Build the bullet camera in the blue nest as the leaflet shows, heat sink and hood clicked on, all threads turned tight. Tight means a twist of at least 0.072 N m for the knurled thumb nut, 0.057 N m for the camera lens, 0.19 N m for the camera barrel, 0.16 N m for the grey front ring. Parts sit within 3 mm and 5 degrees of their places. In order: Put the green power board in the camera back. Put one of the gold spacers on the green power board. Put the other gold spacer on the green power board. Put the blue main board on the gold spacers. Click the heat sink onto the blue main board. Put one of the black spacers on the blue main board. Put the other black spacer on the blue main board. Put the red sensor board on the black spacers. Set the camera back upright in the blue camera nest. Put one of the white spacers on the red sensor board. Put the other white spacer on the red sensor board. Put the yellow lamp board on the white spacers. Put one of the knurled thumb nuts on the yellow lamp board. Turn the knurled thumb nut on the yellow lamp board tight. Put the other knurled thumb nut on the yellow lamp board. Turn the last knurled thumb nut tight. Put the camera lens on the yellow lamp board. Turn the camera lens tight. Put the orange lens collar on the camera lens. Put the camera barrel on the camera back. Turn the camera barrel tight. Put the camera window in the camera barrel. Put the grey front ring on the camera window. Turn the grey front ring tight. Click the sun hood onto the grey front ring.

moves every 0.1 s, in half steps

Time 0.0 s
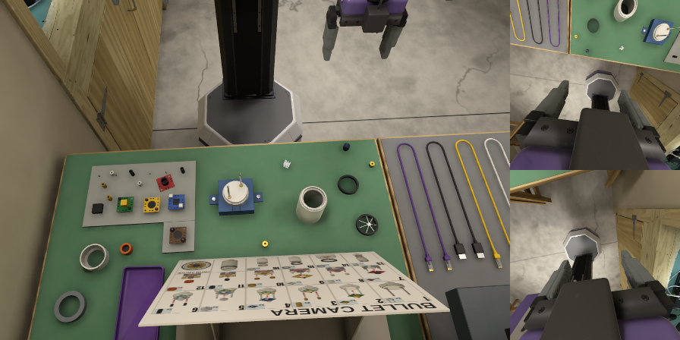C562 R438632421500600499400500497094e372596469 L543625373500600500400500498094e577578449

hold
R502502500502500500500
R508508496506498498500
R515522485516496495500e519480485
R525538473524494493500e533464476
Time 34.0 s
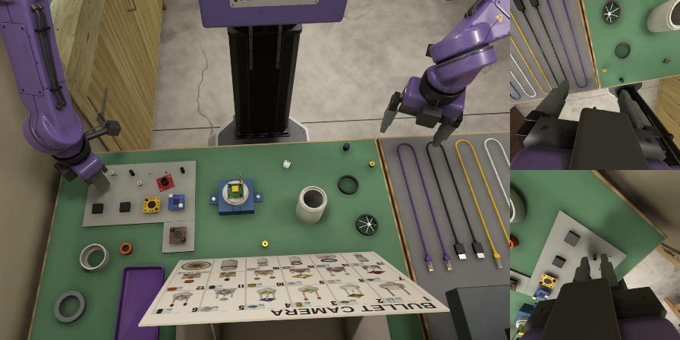C562 R408690341500600500426500567023e416567390 L576658350500600500406500534094e626577413

R500516498
R500528498
R500530498
R498524498
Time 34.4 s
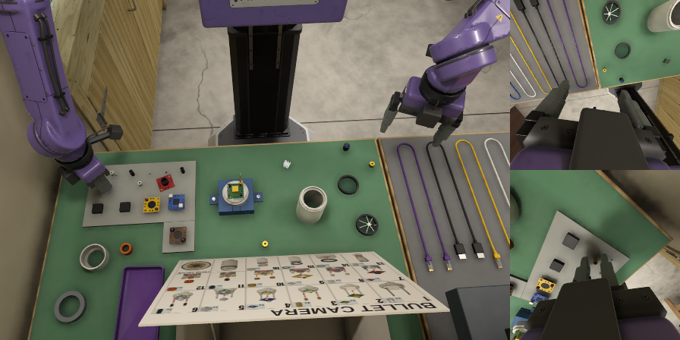C562 R409694341500600500426500567023e416569388 L576658350500600500406500534094e626577413

hold
hold
hold
R502500502500500500484
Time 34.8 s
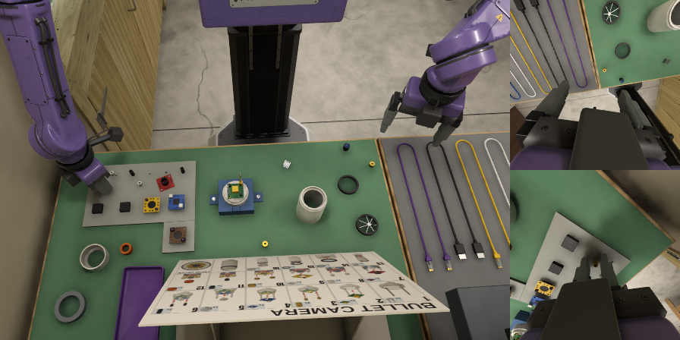C562 R408695341500600500426500567020e416570387 L576658350500600500406500534094e626577413

hold
hold
R500500500
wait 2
R500492500
R500482500
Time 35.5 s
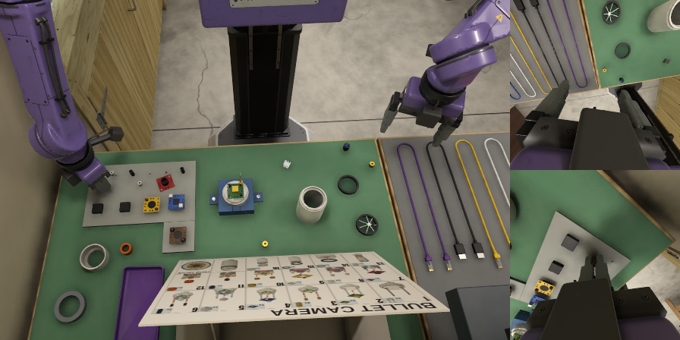C562 R408694341500600500426500567008e416570387 L576658350500600500406500534094e626577413

R508466498
R524454497
R556452491
R589454487
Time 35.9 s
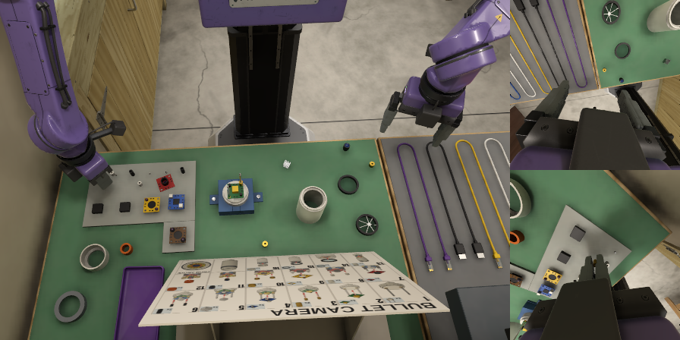C562 R412689341500600500426500568008e418566389 L576658350500600500406500534094e626577413

R621456480
R643456477
R653456474e586474498
R657456476500498500500
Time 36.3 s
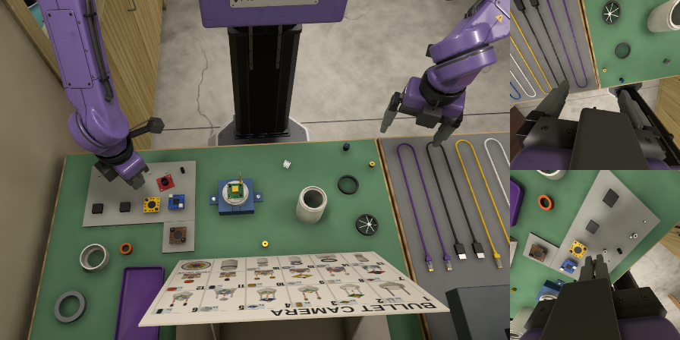C562 R436681336500600500426500567008e432560389 L576658350500600500406500534094e626577413

R659456476
R659456476500498498500
R659456476
R657456476
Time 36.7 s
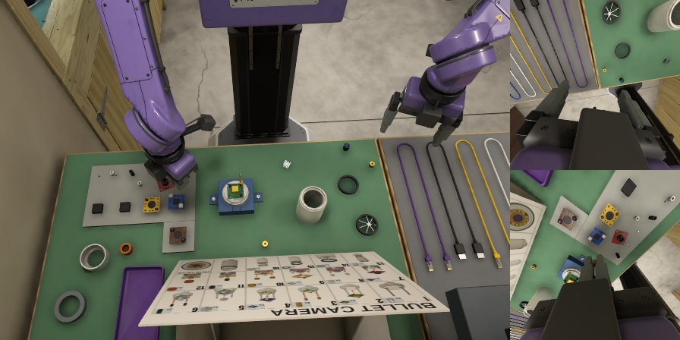C562 R461673333500600500426500567008e446558389 L576658350500600500406500534094e626577413

R643460479
R623468482
R589482487
R558496491
